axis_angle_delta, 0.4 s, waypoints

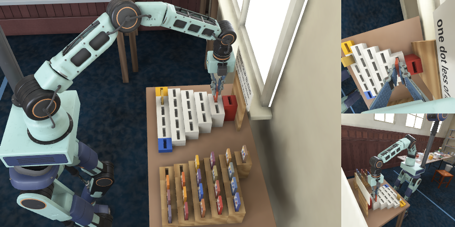R 632 206 137, 1 1 -100, 100 0 1, 8. Base. Camera 383 -730 1153, 4 63 -78, 100 -7 0

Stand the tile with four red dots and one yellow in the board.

position: 0.0 0.0 -1.3; rotation: 0.32 -0.88 -0.34 0.1; gripper: 0.0
base: 0.0 0.0 0.0
